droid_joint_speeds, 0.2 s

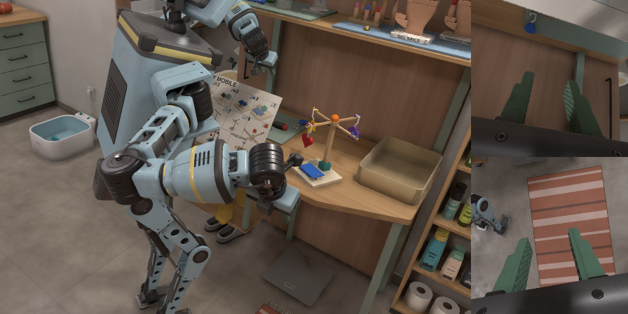R joints 118 140 -83 111 111 -94 121, 116 -609 285, 39 25 -89, 55 -83 0, 42. L joints 137 18 -111 114 -100 93 125, 475 114 345, 56 37 -74, -56 83 0, 36. Torso joints 486. Base. Camera -330 -1228 900, 39 75 -53, 91 -41 8

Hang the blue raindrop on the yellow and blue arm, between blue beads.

[0.00, 0.00, 0.00, 0.01, 0.00, 0.00, 0.00, 0.62, 0.00, 0.00, 0.00, 0.00, 0.00, 0.00, 0.00, 0.68, 0.000, 0.018, -0.005, 0.64]
